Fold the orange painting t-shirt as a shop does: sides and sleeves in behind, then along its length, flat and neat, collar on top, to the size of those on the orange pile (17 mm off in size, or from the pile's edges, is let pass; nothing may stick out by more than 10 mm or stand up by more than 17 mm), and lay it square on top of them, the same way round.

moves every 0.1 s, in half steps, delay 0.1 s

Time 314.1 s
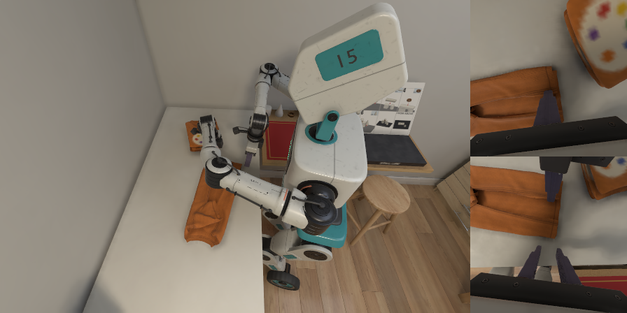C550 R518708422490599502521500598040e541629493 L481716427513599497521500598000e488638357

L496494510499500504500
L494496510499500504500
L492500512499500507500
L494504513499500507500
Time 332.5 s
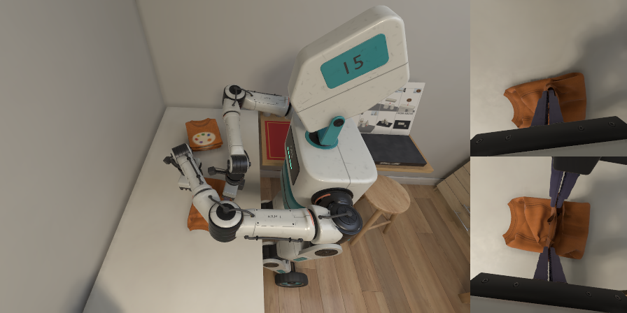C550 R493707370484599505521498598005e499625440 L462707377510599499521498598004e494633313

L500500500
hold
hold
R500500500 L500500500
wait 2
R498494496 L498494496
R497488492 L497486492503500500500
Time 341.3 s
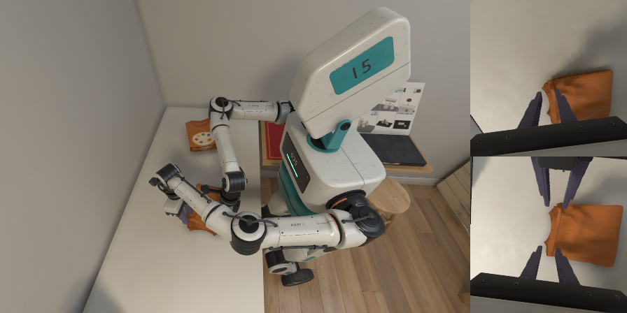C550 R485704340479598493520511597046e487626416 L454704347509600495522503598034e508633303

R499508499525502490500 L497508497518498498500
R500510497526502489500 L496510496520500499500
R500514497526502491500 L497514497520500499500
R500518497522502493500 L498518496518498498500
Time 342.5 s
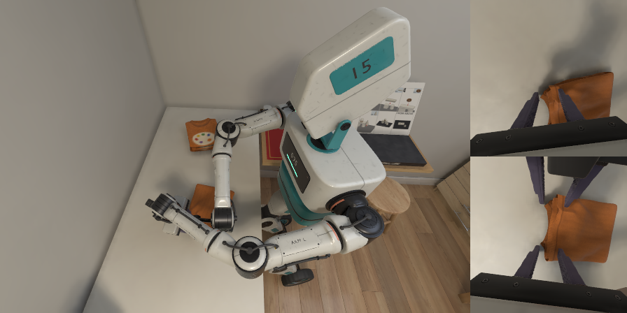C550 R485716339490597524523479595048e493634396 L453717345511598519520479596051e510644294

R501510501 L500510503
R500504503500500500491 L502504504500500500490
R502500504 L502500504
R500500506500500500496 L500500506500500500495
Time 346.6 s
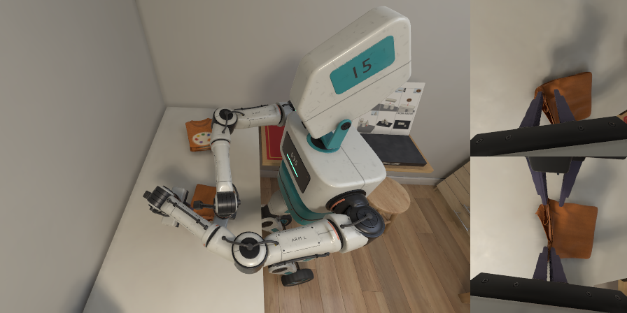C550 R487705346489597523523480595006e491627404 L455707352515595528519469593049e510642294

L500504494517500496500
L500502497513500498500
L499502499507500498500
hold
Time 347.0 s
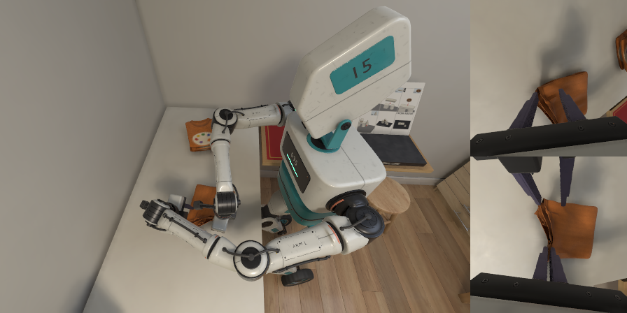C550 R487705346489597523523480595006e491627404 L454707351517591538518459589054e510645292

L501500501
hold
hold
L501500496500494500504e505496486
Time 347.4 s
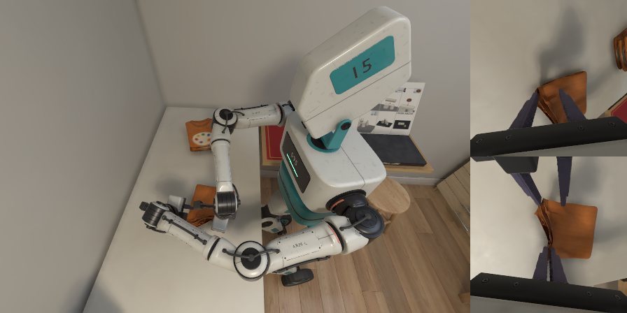C550 R487705346489597523523480595006e491627404 L454708351517590539518458589054e510645292

L502500491501488499500e504496477
L503500487503484497500e511502470
L505502483503480497500e509504465
L505502483503478497500
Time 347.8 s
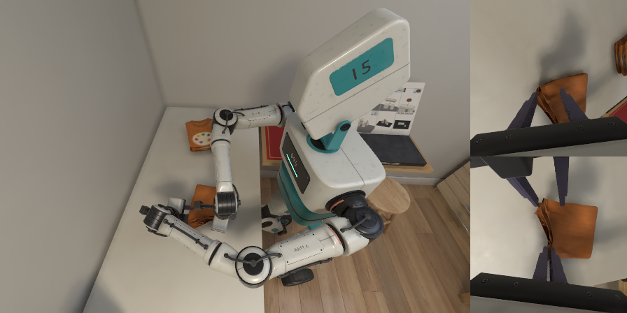C550 R487705346489597523523480595006e491627404 L455707348515590542509457590058e513645285

L506504481502478494500
L503506484502480494500
L502508489503484497500
L501510493501492499500
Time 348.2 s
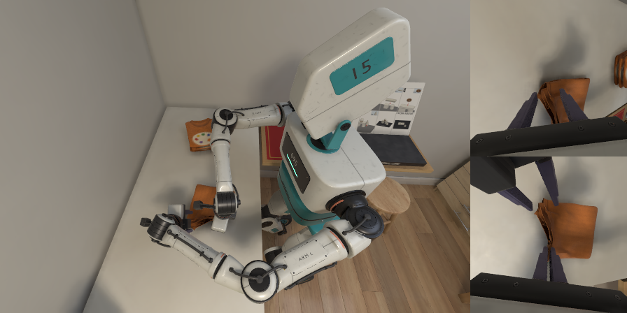C550 R487705346489597523523480595006e491627404 L456708345511589545494455589058e515646280

L501514496501496499500
L501522499
L500528500
L500524500
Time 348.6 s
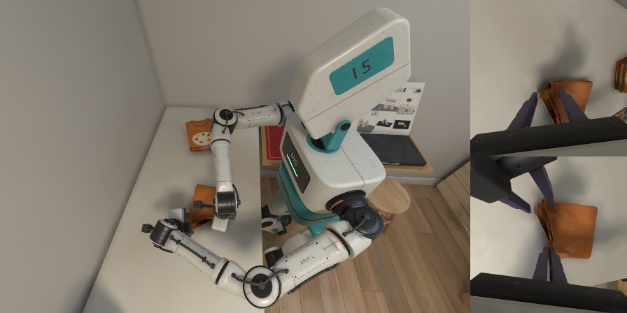C550 R487705346489597523523480595006e491627404 L456713344510588546489455588058e516649278

L500518500500500500494
L499512501
L499506504500500500488
L499504507
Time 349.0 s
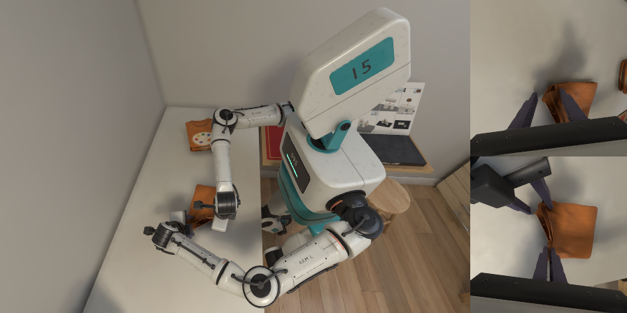C550 R487705346489597523523480595006e491627404 L456716344510588547490454588058e516651279

L499502507499500501483
L500502506
L500502506500500500495
L500504506
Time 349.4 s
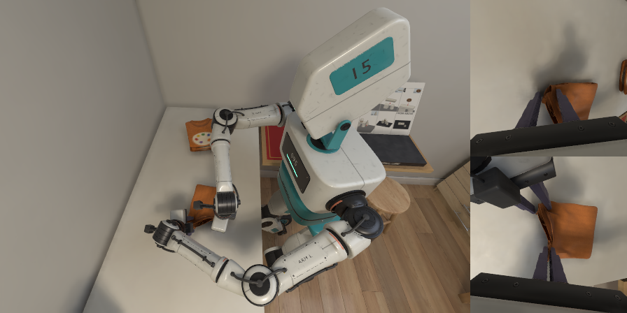C550 R487705346489597523523480595006e491627404 L456717346509588546490455589035e516651280

L500504506500500500495
L499502504
L500502506500500500495
L500502506
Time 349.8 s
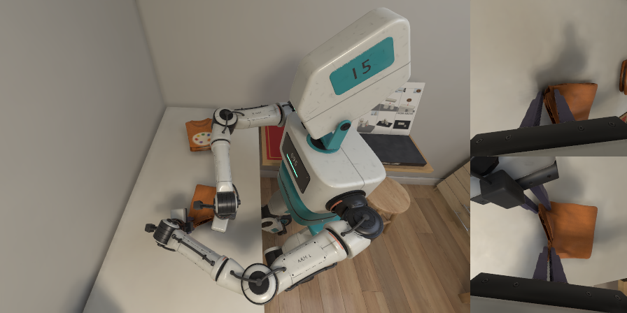C550 R487705346489597523523480595006e491627404 L456717347509588546490455589025e516651280

L500502506500500500495
L499500504
L499500504500500500495
L499498504
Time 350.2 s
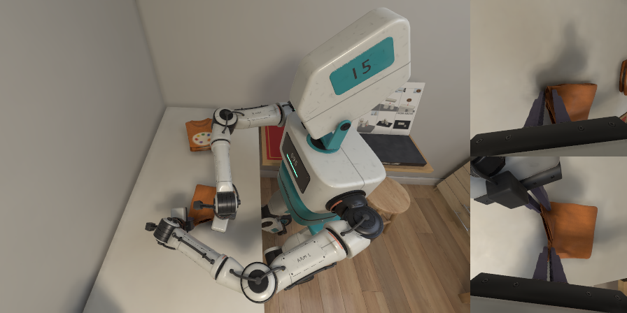C550 R487705346489597523523480595006e491627404 L456718348509588546490455589015e515652281

L500498506500500500497
hold
L500498503500500500494
L500498503500500500494
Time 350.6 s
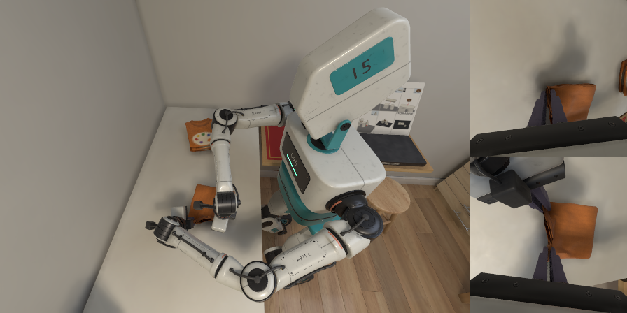C550 R487705346489597523523480595006e491627404 L456717349509588546490455589012e515651282

L499498504
hold
L499498501500502500500
L500492503496504502500e495484506
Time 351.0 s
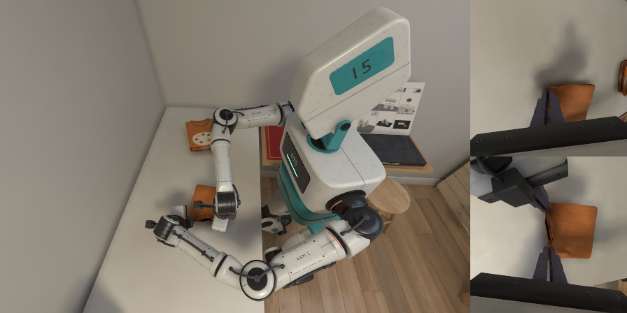C550 R487705346489597523523480595006e491627404 L456717349510588546490455589006e515651282

L500486503492508501500
L497480503486512501500
L496478504483514504500
L499476507483516504500
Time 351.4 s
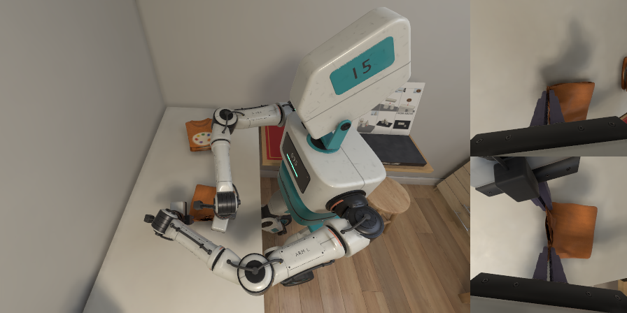C550 R487705346489597523523480595006e491627404 L455714350512591540495461592006e513647286

L500474506483518504500
L501476508485518505500
L501478508485518505500
L500482506486516504500
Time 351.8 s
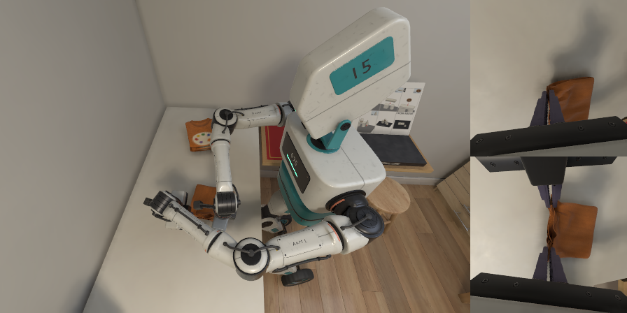C550 R487705346489597523523480595006e491627404 L455709352513596527509472596006e510641293

L500486506492512503500
L500492503496508502500
hold
hold
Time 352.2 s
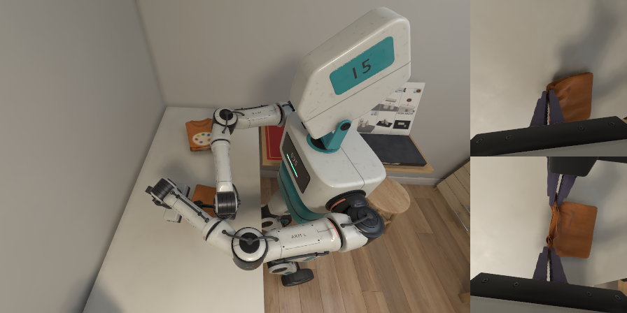C550 R487705346489597523523480595006e491627404 L455706353513597518519480596006e509638298

hold
hold
R500492503 L500492503
R500482506 L500484506
R502476507 L501476508499502501500
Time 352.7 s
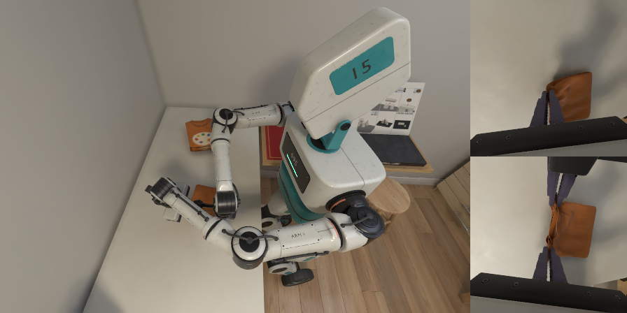C550 R487704346489597523523480595006e491626405 L455704353513597518519480596006e509638298

R502474507497500500500 L502474510497502500500
R503472508 L502470510497502500500
R502468510497500500500 L502468510496502502500
R502464510496500502500 L502466510e501472511
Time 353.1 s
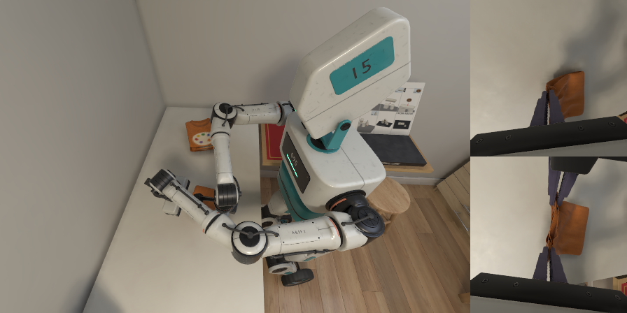C550 R487698348489597521523482596006e490623407 L456698355512598516520481596006e508635300

R503462511 L502462513497500500500
R504460514497500500500 L502458513494500500500
R504458514494498500500 L502456513494500500500
R505456515494498500500 L502456515494500500500
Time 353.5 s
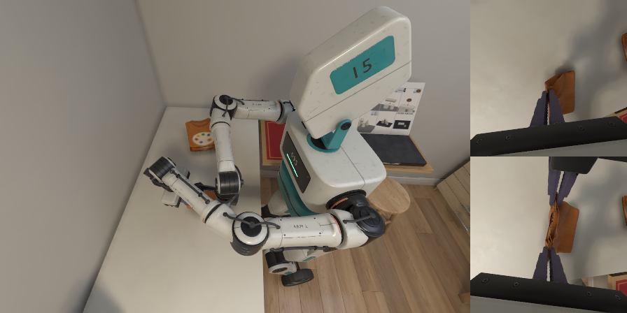C550 R488688351488598517522486596006e490617414 L456688358512599513520485597006e508628305

R505454518494498500500 L504454517493498502500
R505452518493496502500 L505452515493498502500
R504452517493496502500 L502450513493496502500
R504454517494494500500 L502452510493494502500
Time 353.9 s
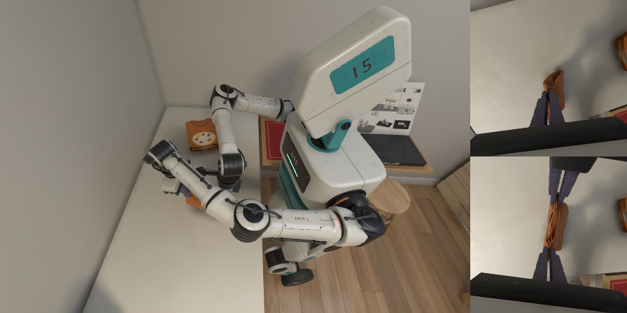C550 R489679354486598512520491597006e490613420 L457679361511599508519490598006e509624310

R501454517494492500500 L502456504493494502500
R498456517493488502500 L499458499493490502500
R500458516495484503500 L497458497493484502500
R498460517495480503500 L497460495492480503500
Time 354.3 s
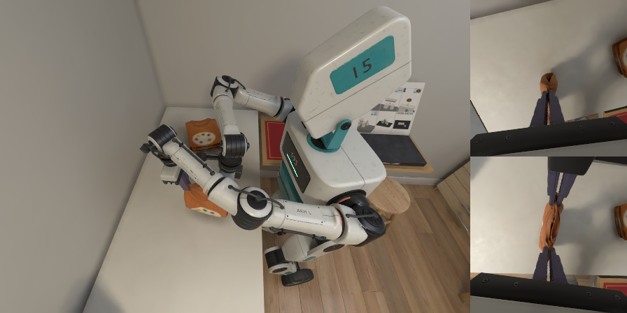C550 R489669358484599506513496599006e491609428 L457669362509600504512495599006e510618315

R497462516495478503500 L497462492493480505500
R497466516497478503500 L495466490496478504500e509474511
R497470513497478503500 L495468490497478503500e509476511
R497472513497478503500 L497472492497478503500
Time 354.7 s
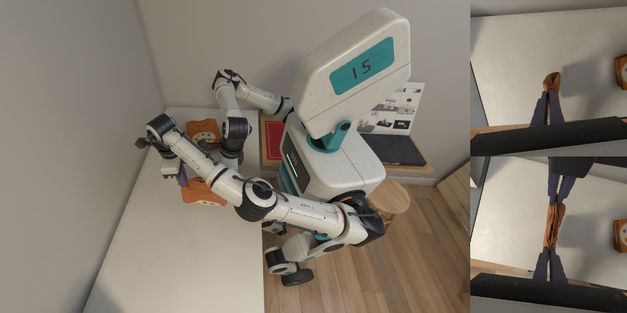C550 R488661362481598500496500600006e492607435 L456661360505600501495500600006e512613318

R494474513497478503500 L497474492497478503500
R494478510500478503500 L497478489497480503500
R492480509500480503500 L498480487500480503500
R491482508500482503500 L498482485500480503500
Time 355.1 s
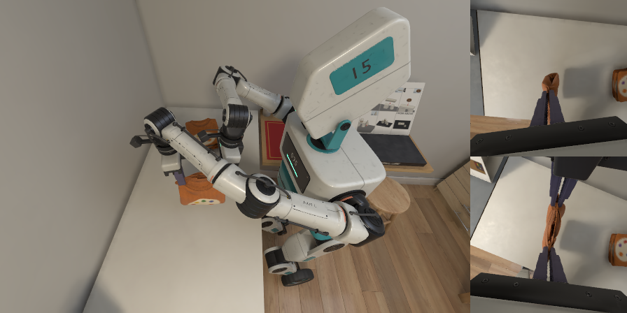C550 R487655364479598495479501598006e493606440 L455655358503600500479501598006e513610319

R491484508500482503500 L496484486500482503500
R491486508500482503500 L497486489499484501500
R492490506500484503500 L499488489499484501500
R495492506499488501500 L501492490499486501500
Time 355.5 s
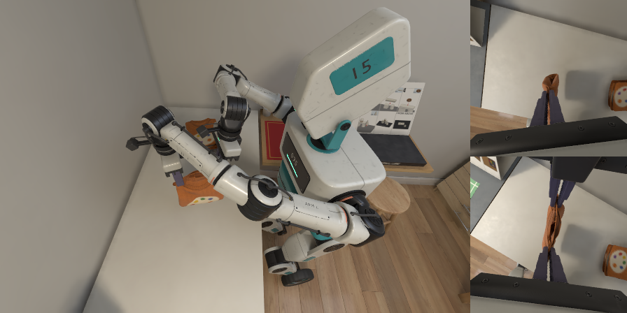C550 R485651366478597491464500593006e493607444 L455651355501600500464500593006e514607316

R496492504499490501500 L498494490500488503500
R496496502501494501500
L499498499500498500490
hold
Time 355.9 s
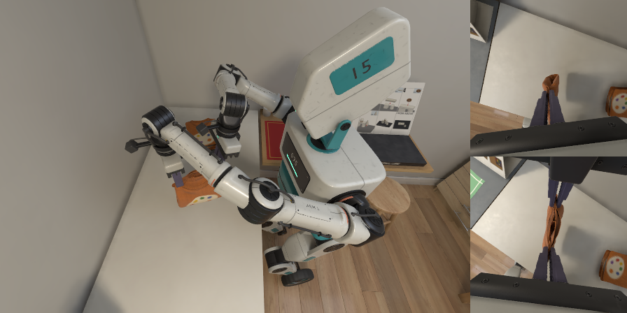C550 R484651367478597491460500592006e493607445 L454651354500600500459500591006e514607314

hold
hold
hold
hold
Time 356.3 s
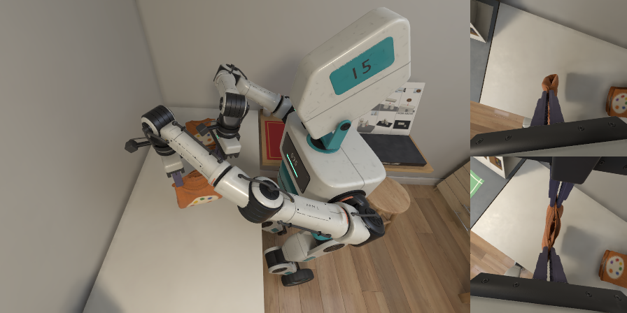C550 R484651367478597491460500592006e493607445 L454651354500600500460500591005e514607315

hold
hold
hold
hold
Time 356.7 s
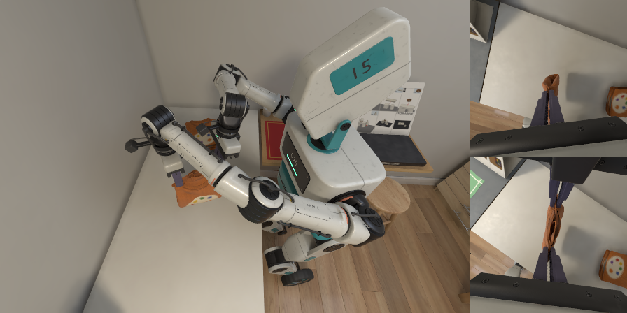C550 R484651367478597491460500592006e493607445 L454651354500600500460500591005e514607315

hold
hold
hold
hold
hold
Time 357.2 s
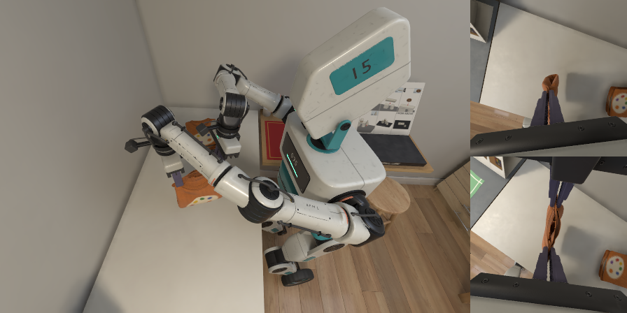C550 R484651367478597491460500592006e493607445 L454651354500600500460500591005e514607315

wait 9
B500500497
B500500491
B500500482
B500500472
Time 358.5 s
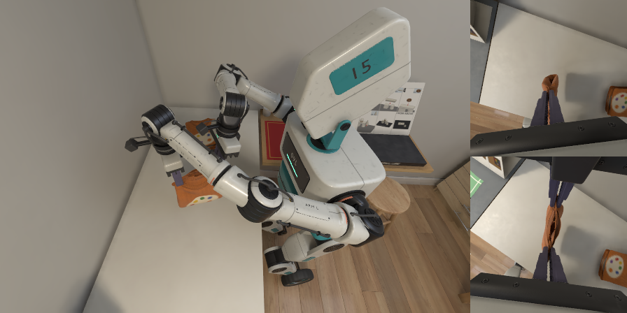C550 R484651368478597491461500592006e494607446 L454651355500600500461500592005e513607316

R500500503 B500500463
L500500503 B500500456
B500500449
B500500441
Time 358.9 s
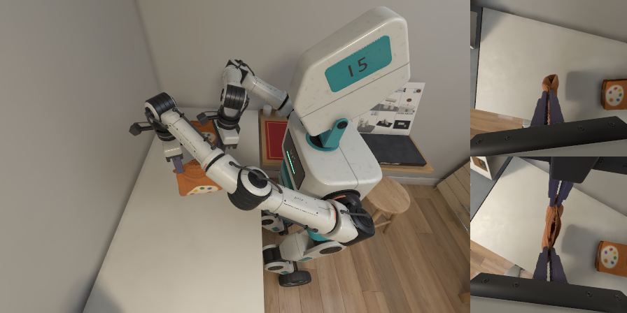C550 R484651381477597494473500596006e506607459 L453651373500600500473500596005e505607328

B500500435
R501498501 L501498501500502500500 B500500431
B500500427
B500500424
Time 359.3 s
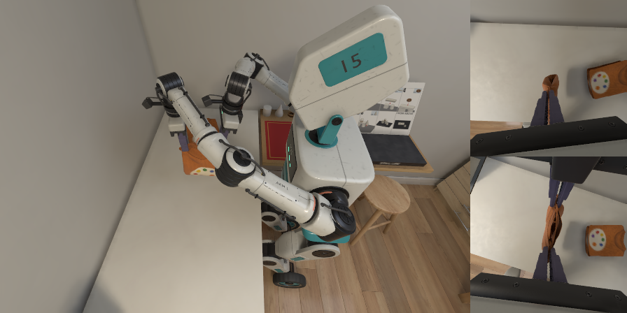C550 R488650402476597499494500600006e526607474 L455651400500600500493500600005e497607346

L500500503 B500500422
B500500421
B500500421
B500500423
